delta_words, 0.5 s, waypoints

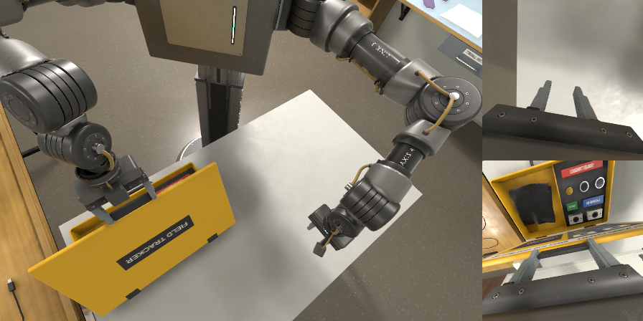R -199 540 165, 13 97 -18, 81 0 59, 90. L 293 724 148, 0 100 0, -59 0 80, 43. Camera 875, 8 88 47, 100 -9 0

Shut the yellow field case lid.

R left 60 down 77 away 82 tipaway 6 tipleft 4 close 4 L right 0
